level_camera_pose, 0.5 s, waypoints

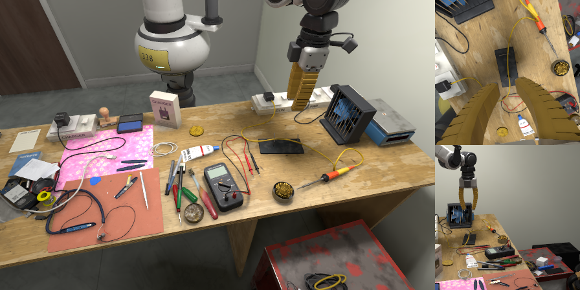R 213 371 514, 0 100 0, 1 0 -100, 30. Camera 548, 0 72 69, 100 0 0
R553593378500600500501500400030

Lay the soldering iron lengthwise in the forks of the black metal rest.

R553619378500600500501500400030
